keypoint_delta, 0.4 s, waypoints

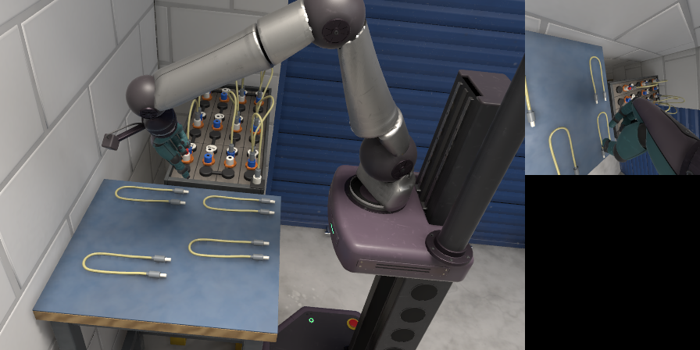R -128 607 781, 51 86 -7, -43 32 84, 11, tips 15 28 124, 15 65 125, 6 43 74, -10 40 66, -22 39 59. Base. Camera 792, 5 61 79, 100 -9 0

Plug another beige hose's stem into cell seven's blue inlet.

R445633399506496499534479509t500499500i500500500m500500499r500500500l500500499
